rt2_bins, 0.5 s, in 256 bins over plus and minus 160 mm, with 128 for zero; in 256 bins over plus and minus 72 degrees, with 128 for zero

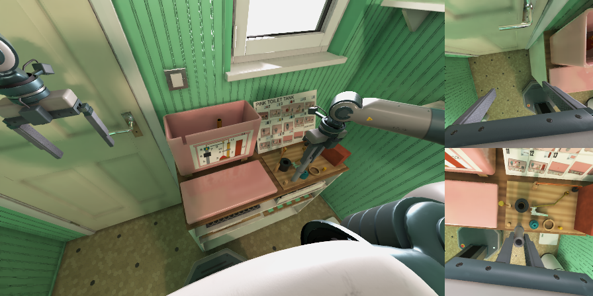R 363 -495 967, 0 0 -100, -8 -100 0, 25. L 554 262 1135, 0 0 -100, 0 -100 0, 128. Base. Head -20 48. Camera 128 -28 1469, 63 -23 -75, -34 -94 0

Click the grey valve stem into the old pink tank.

0 128 128 156 128 128 128 255 128 128 128 128 128 128 0 128 128 128 128 128
